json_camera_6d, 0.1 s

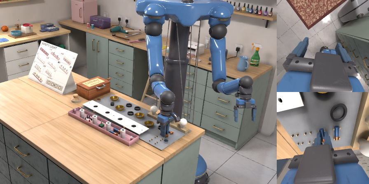R 144 230 1817, -4 90 43, 67 -29 68, 13. L 627 162 1929, 2 98 19, -100 3 -6, 94. Base. Camera 999, 4 -90 -43
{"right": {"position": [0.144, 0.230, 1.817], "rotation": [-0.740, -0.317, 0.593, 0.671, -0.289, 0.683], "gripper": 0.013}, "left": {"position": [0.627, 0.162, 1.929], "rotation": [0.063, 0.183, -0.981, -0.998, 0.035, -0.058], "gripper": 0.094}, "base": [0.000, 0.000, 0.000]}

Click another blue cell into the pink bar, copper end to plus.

{"right": {"position": [0.144, 0.225, 1.815], "rotation": [-0.740, -0.316, 0.593, 0.671, -0.289, 0.683], "gripper": 0.000}, "left": {"position": [0.627, 0.161, 1.929], "rotation": [0.063, 0.183, -0.981, -0.998, 0.035, -0.058], "gripper": 0.094}, "base": [0.000, 0.000, 0.000]}
